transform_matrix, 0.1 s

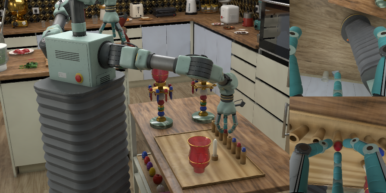R 333 -603 85, 0 0 -100, -90 -43 0, 25, tips 0 -20 147, 18 10 147, -18 10 147. L 432 135 448, 0 0 -100, 0 -100 0, 142, tips 0 82 147, 71 -41 147, -71 -41 147. Base. Camera -1265 -1237 883, 77 53 -34, 55 -83 -4
right matrix: 0.435 -0.901 -0.003 0.333 -0.901 -0.435 -0.002 -0.603 0.000 0.004 -1.000 0.085; gripper: 0.025; thumb: 0.000 -0.020 0.147; index: 0.018 0.010 0.147; middle: -0.018 0.010 0.147
left matrix: 1.000 0.001 -0.003 0.432 0.001 -1.000 0.001 0.135 -0.003 -0.001 -1.000 0.448; gripper: 0.142; thumb: 0.000 0.082 0.147; index: 0.071 -0.041 0.147; middle: -0.071 -0.041 0.147
base: 0.000 0.000 0.000

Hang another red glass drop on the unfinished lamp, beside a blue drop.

right matrix: 0.433 -0.901 0.000 0.333 -0.901 -0.433 -0.003 -0.603 0.003 0.001 -1.000 0.084; thumb: 0.000 -0.021 0.147; index: 0.018 0.010 0.146
left matrix: 1.000 0.001 -0.001 0.432 0.001 -1.000 0.000 0.135 -0.001 0.000 -1.000 0.449
